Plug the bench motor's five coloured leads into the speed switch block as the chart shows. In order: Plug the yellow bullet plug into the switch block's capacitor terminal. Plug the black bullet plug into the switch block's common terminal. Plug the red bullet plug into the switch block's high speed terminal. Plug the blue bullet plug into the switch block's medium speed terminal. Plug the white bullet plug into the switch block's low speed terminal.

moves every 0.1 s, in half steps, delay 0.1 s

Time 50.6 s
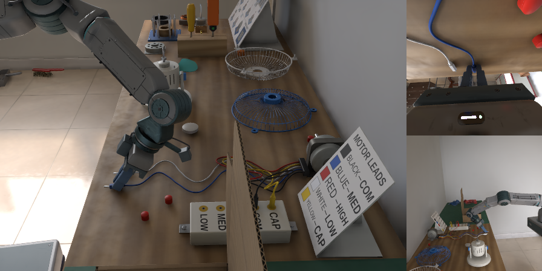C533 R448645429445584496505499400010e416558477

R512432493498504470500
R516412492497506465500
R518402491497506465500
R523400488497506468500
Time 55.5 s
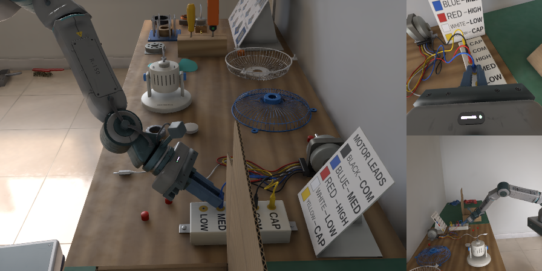C533 R505633401580557479475500403010e413543464

R502534499
R502532499
hold
hold
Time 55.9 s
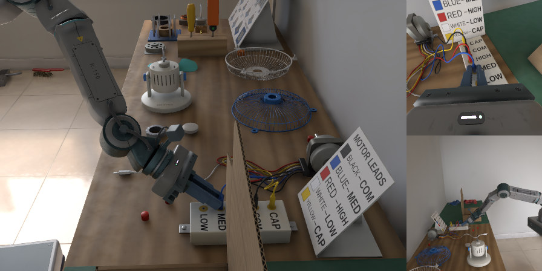C533 R505634401581555479475500403010e414546464

R502518499
R502506499
R502500499
R502496499
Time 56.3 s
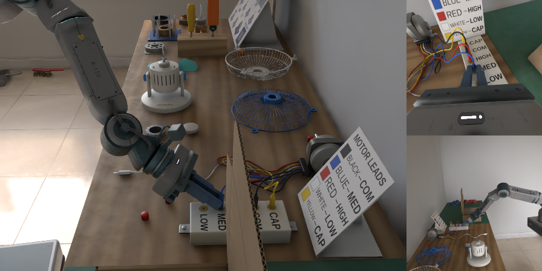C533 R505634401580557479475500403010e414545464

hold
hold
hold
R499494498500500500510
hold
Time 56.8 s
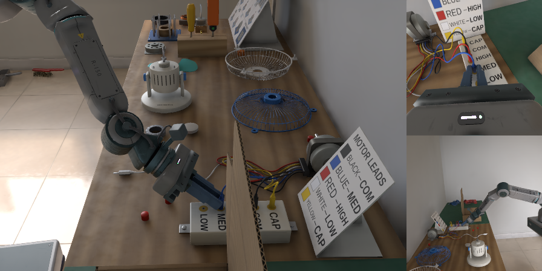C533 R505634401579558479475500403010e413544464

hold
R500502500
R500500500
R496496502
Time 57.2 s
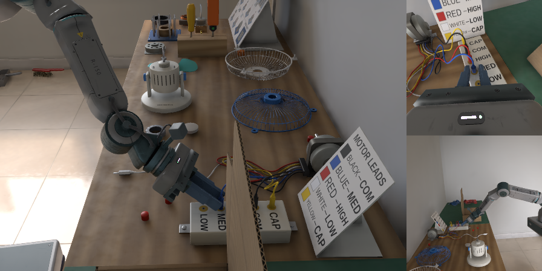C533 R505634401579557479475500403020e413543463

R487488505502498508500
R475480509502496521500
R466474509503496528500e465422451
R465474511502496526500e459424440
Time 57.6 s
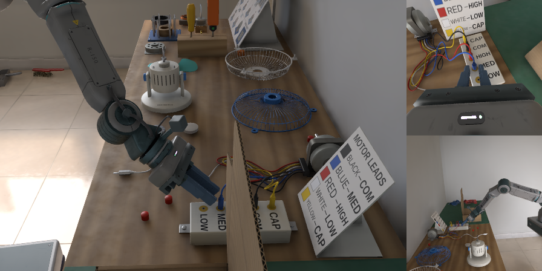C533 R501631402573565481477499403020e411537461

R471474513501496524500e462438450
R471474518501496524500e475458486
R466476522503494528500e491478539
R459482529503494532500e502496573
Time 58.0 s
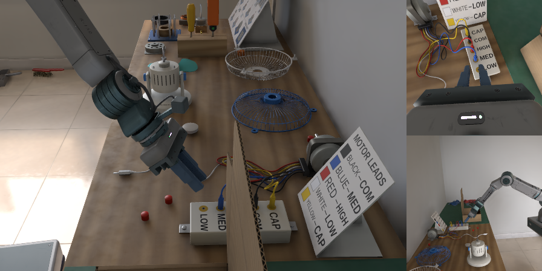C533 R495625405561578485480496402020e404524453

R454486538503496537500e505506579
R454490542503496539500
R456496546504494541500
R458500549505494540500
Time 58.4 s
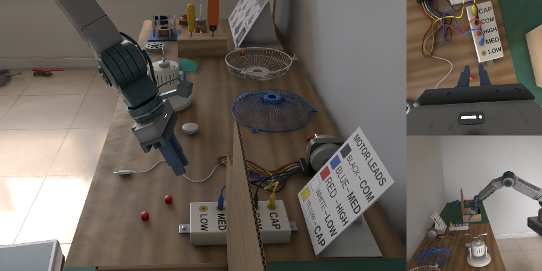C533 R485622413539592489485494401020e404524468

R461504550505496540500
R464506551503494539500
R466508552503494539500
R464508553504494538500
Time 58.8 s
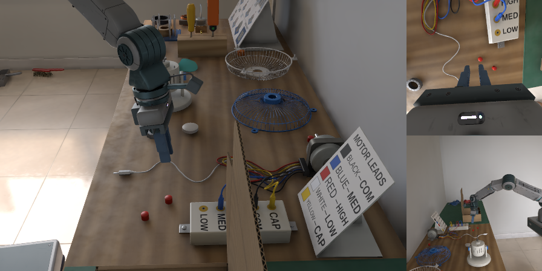C533 R477622424511599493491494401020e406528477

R463510549504494538500
R461512546504494538500
R458518540504494538500
R455522535504494538500
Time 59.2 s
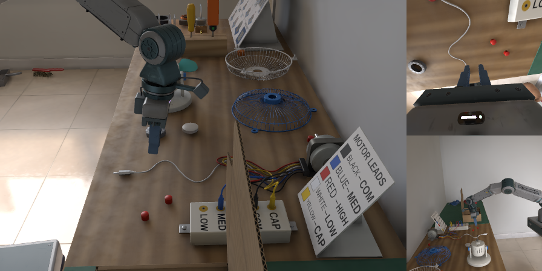C533 R469625435482598496497495400020e408535480

R453526527504496538500
R454528520504496538500
R457528513503494537500
R461526507504494534500
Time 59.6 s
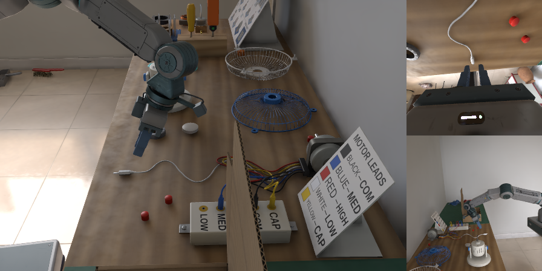C533 R460629440459591497501497400020e412544480

R467524502503498523500
R474522498501500511500
R479516500500500504500
R487510500
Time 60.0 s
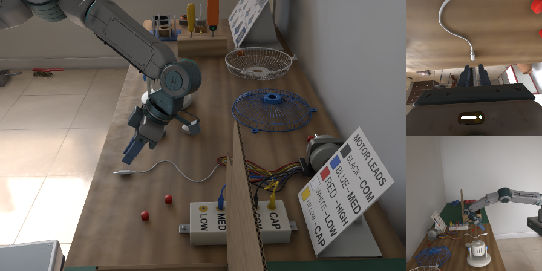C533 R452635441443582498504500400020e414551479

R493506499
hold
hold
hold
R500508500
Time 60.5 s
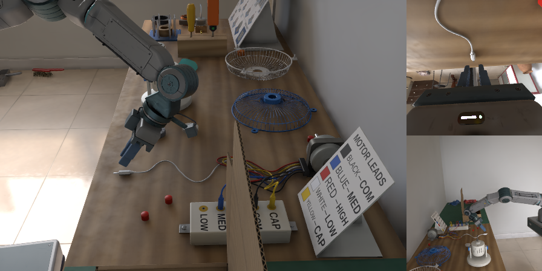C533 R451636441443582498504500400020e414551480

R500516500
R498528501
R498534501
R500532500
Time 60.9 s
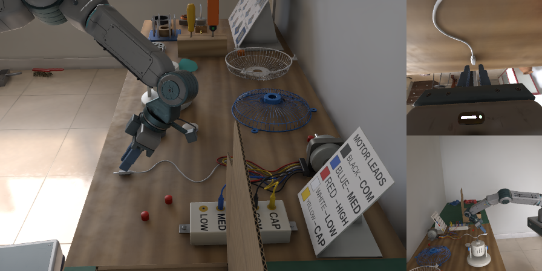C533 R450641441443582498504500400020e414553480

R500524500
R500516500
hold
R500502500
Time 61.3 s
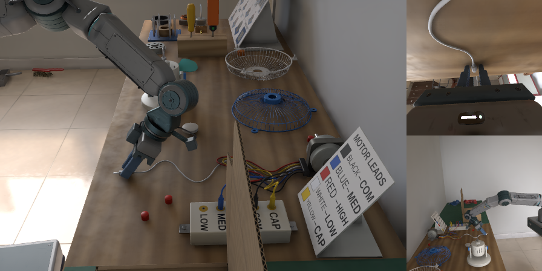C533 R451645441442582498504500400020e415557480

R500502500500500500480
hold
hold
hold
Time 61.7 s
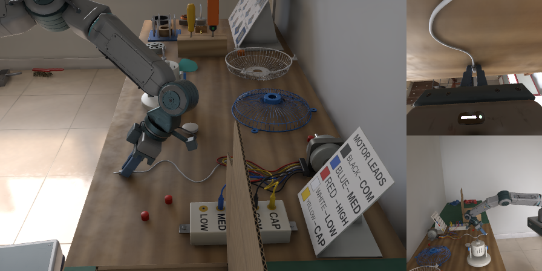C533 R451645441442582498504500400010e415557480

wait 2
R501494497499500494500
R502482495499502485500
R505456493499504476500
R511432490497504468500
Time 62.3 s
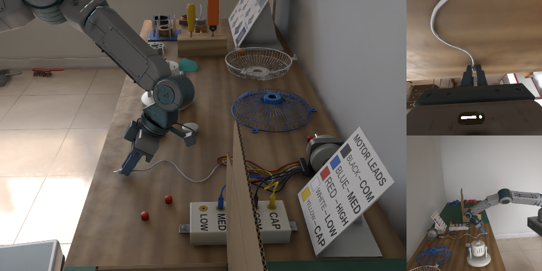C533 R451643440449586498503499400010e414553481

R516414487495504464500
R518404483497506463500
R526404477497506463500
R534410471497506463500
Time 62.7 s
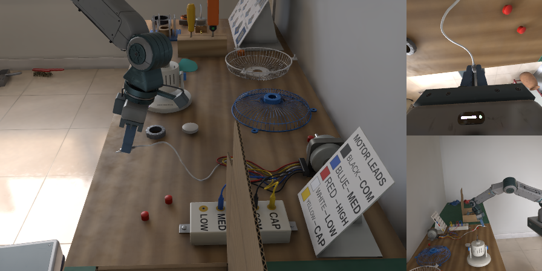C533 R455624437474596497498496400010e406533485

R542420464495506464500
R550430458495504464500
R558444451496504462500
R564458446496506462500
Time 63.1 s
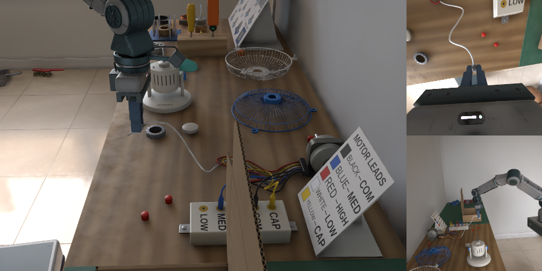C533 R465607429500600494493494400010e399520483

R568474444497506463500
R569484443496506462500
R569494443496506462500
R568502444496504462500
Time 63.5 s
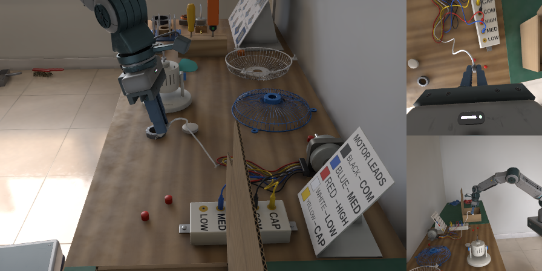C533 R479602416528596490486494401010e398517476

R567516447497504461500
R563530449497504461500
R552546457496504462500
R539558466497506463500
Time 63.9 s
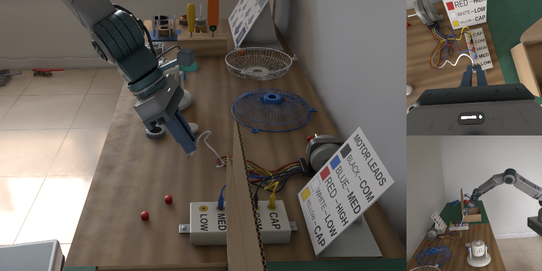C533 R493606405553584486482496402010e401519466

R521552480498506470500
R505542493498504479500e495502448
R498536501500502482500e507514487
R498538501500502482500e524530524
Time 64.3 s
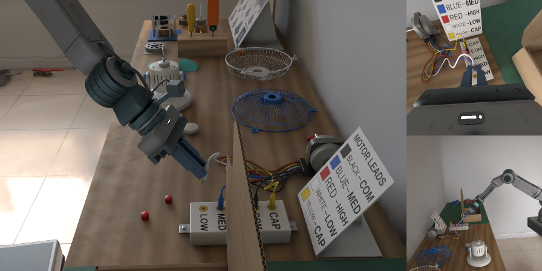C533 R497616401568571483477498403010e401519452

R499540498498502479500
R497540499497504477500
R497532499497504481500
R499522498
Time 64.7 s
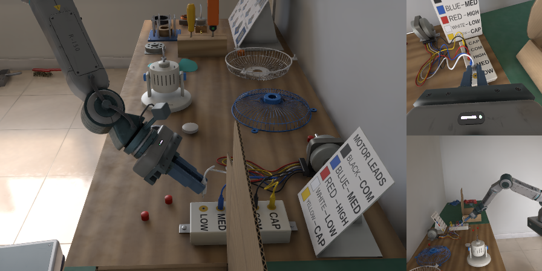C533 R496625401578560480475500403010e407528459

R499512498
R500506500
hold
R500502500
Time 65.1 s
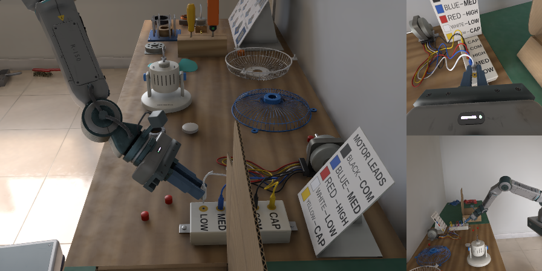C533 R496627400579558479475500403010e409532462

R500502500
hold
hold
R501506502
R503512501
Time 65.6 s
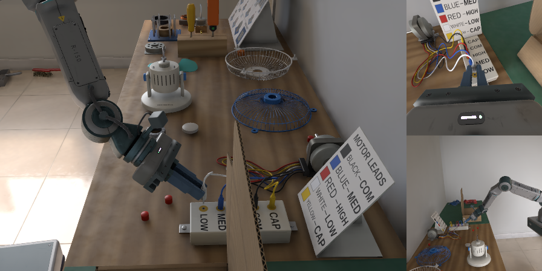C533 R496628401579558479475500403010e409533462

R503516501
R500514500
R497512499
R500512500
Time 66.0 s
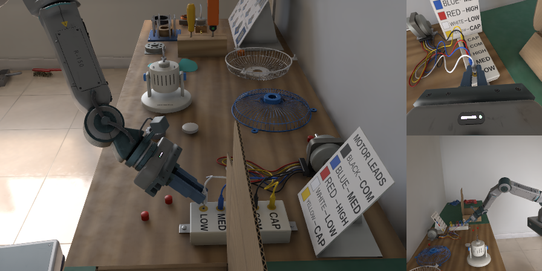C533 R497631401579558479475500403010e410535462

R500510500
R500512500
hold
hold
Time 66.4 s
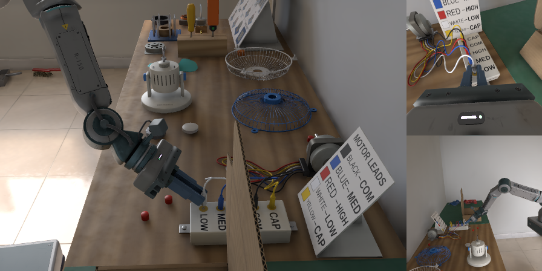C533 R496631401579557479475500403010e411536462

R502498499
R500492500
R500490500
R501494502
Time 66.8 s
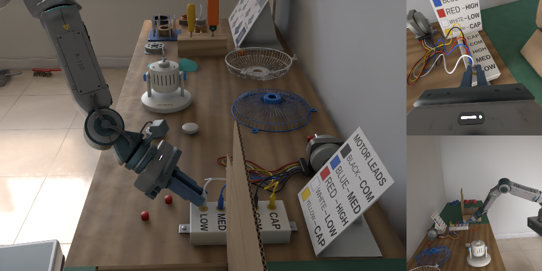C533 R496632401579558480475500403010e410536462

R501504502
R498508501
R498508501
R501508502
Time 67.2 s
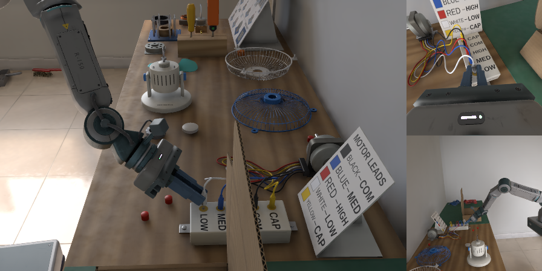C533 R496632401579558479475500403010e411536462

R500506500500500500500
hold
hold
hold
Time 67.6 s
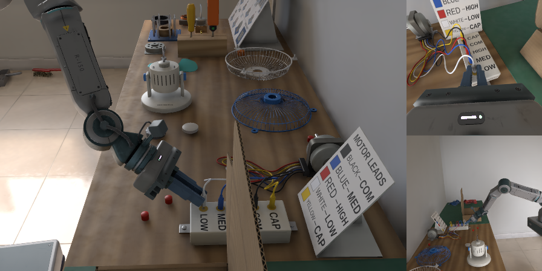C533 R496632401579557479475500403010e411537463

R501512502
R501520502
R501526502
R500530500
R500534500
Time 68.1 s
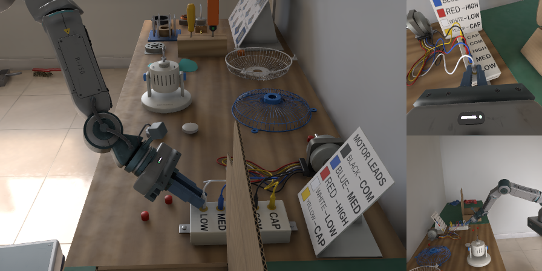C533 R496633401580556479475500403010e412539463

R501534502
R501530502
hold
hold
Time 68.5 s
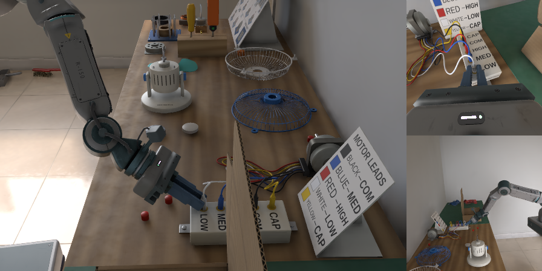C533 R496635401581555479475500403010e412541464

R501518502
R501506502
R501500502
R501496502
hold
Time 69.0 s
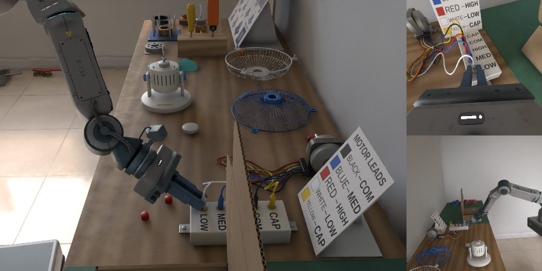C533 R496635401580557479475500403010e412539463

hold
hold
R500500500
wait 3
R500500500500500500510
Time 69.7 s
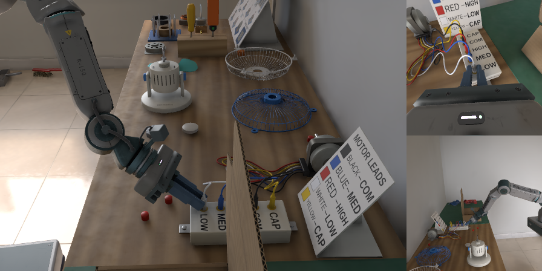C533 R496635401579558479475500403010e412539463

hold
hold
R498500501
R496496502500500500508
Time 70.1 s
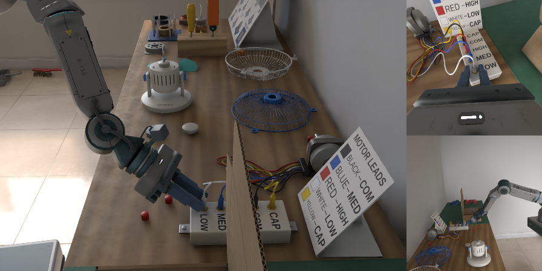C533 R496635401579558479475500403020e412539463

R492490502
R480478506502500504508
R464460510504500512500
R452444512505500518508
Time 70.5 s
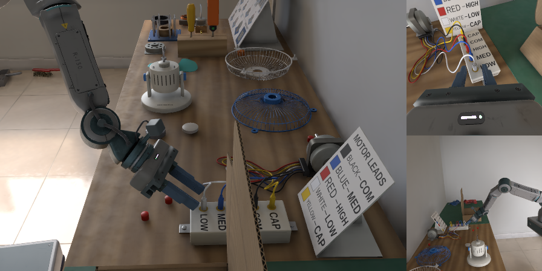C533 R494632402578558480475500403036e410535464

R446434513505500522500
R450434513505498522506
R458438511504498520500
R467442506505500518500
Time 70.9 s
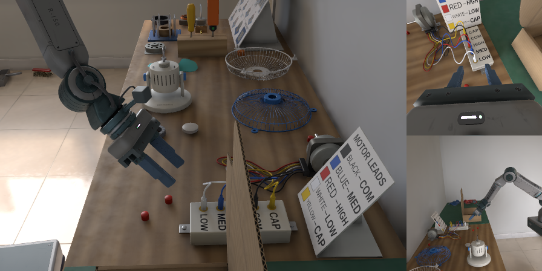C533 R483618405568571483475500403050e399516459

R473444505505500518500e449450481
R478448505505500518500e472470519
R479456507503500519500
R484468504503500514500
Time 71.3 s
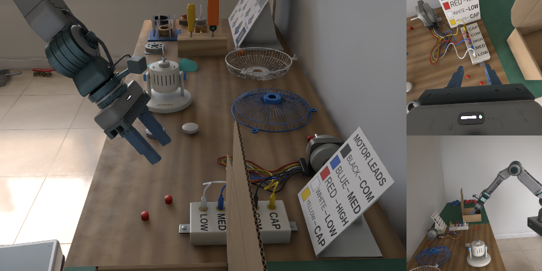C533 R477606406558580485475500403050e388505456

R489482501503500510500
R495492498
R498498501
hold
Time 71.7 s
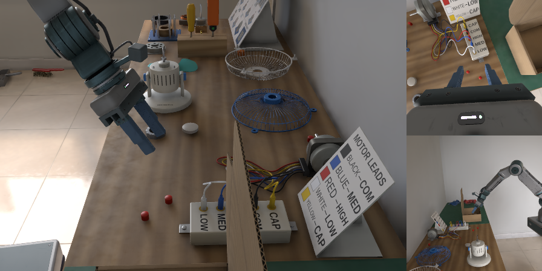C533 R475602407553584486475500403050e388504462

hold
hold
hold
hold
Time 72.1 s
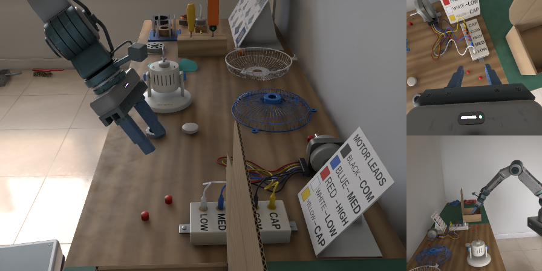C533 R475602407553583486475500403050e388504462

hold
hold
hold
hold
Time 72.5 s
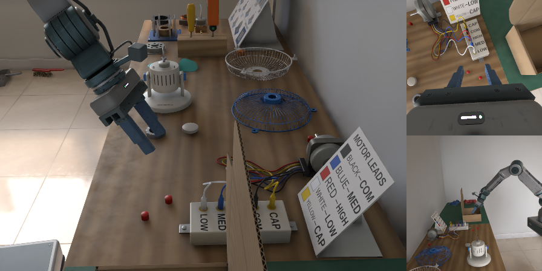C533 R475602407553583486475500403050e388504462

done
